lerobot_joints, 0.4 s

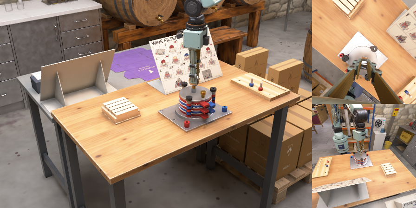R joints -24 31 92 0 57 171, 756 320 172, 0 0 -100, 54 -84 0, 21. Torso joints 40. Camera -432 1355 899, 72 -49 -48, -57 -82 -2
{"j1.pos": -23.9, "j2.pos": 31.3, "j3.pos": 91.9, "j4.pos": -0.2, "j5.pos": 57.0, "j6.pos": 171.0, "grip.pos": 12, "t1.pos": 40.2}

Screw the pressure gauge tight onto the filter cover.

{"j1.pos": -24.0, "j2.pos": 31.2, "j3.pos": 91.8, "j4.pos": -0.2, "j5.pos": 57.2, "j6.pos": 171.3, "grip.pos": 35, "t1.pos": 40.2}
